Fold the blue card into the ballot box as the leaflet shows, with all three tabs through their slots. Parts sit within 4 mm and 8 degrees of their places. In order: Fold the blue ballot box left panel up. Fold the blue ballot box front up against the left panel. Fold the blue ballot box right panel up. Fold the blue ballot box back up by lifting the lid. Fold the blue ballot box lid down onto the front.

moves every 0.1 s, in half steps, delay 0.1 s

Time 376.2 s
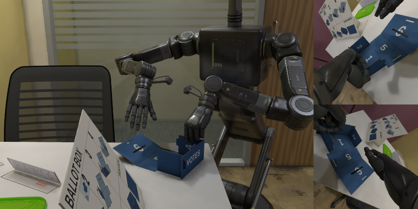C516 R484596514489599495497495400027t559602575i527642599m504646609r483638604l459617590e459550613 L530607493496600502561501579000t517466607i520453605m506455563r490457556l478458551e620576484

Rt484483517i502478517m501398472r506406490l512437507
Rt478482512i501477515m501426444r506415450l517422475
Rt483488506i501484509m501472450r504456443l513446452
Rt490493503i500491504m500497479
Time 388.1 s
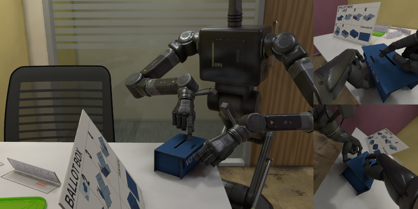C516 R526597494494596471482471406000t532578594i529608622m505540564r490538559l478537555e475571584 L534612469437575521553521582028t516483607i516424608m506456574r490460566l478461559e657579493

R533422547 L561450505
R527444539 L558452508
R517468523 L548460507
L536470506
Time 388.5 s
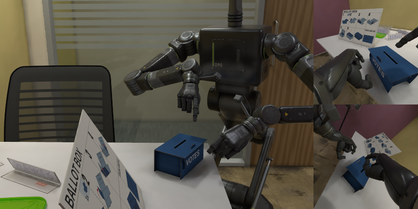C516 R532584502494596471482471406000t532578594i529610621m505540564r490538559l478537555e475568580 L546603470437575521553521582028t516483607i516424608m506456574r490460566l478461559e668572492

L519482503
hold
R499498501
hold
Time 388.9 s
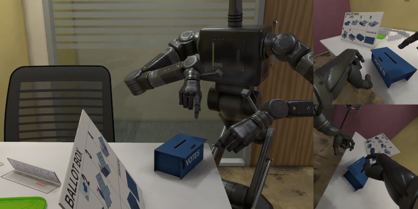C516 R532584502494596471482471406000t532578594i529610621m505540564r490538559l478537555e475568580 L549600470437575521553521582028t516483607i516424608m506456574r490460566l478461559e671569492

hold
Rt500498502
Rt499485515i498499501m500498511r500498504l500500501
Rt494456530i495498502m500510540r500496524l502495511
Rt489429529i493496503m499541557r497525557l499506540
Rt487433515m499565546r497557557l495540552
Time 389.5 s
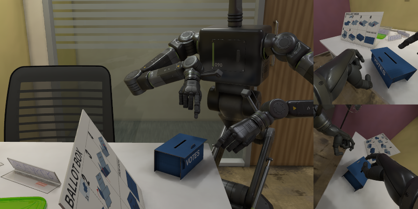C516 R532584502494596471482471406008t530552618i525609622m504541592r491533575l480533562e475568580 L549601470437575521553521582028t516483607i516424608m506456574r490460566l478461559e670569492

Rt488451499m499555520r497570534l491569533
Rt492475495m499529502r500542508l496555509
Rm500510499r500518498l498531493
Rr500508498
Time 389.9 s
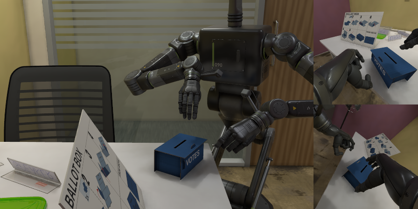C516 R532584502494596472482471406096t517492624i522606624m504602626r487599623l472593607e475568580 L549601470437575521553521582028t516483607i516424608m506456574r490460566l478461559e670569492

Rm500502500l500506497
hold
hold
hold
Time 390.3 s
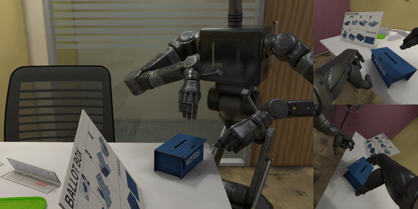C516 R532584502494596471482471406096t515488623i522606624m504606625r487607621l472605602e475568580 L549601470437575521553521582028t516483607i516424608m506456574r490460566l478461559e670569492

hold
hold
hold
hold
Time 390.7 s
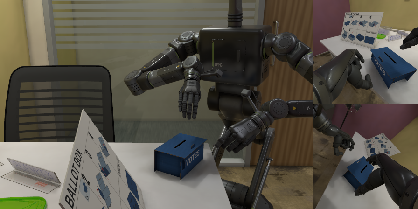C516 R532584502494596471482471406096t515488623i522606624m504606625r487607621l472605602e475568580 L549601470437575521553521582028t516483607i516424608m506456574r490460566l478461559e670569492

hold
hold
hold
hold
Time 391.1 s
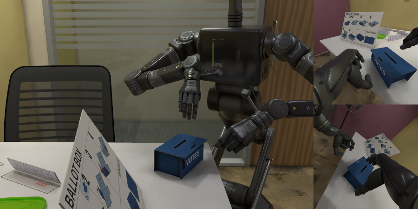C516 R532584502494596471482471406096t515488623i522606624m504606625r487607621l472605602e475568580 L549601470437575521553521582028t516483607i516424608m506456574r490460566l478461559e670569492

done
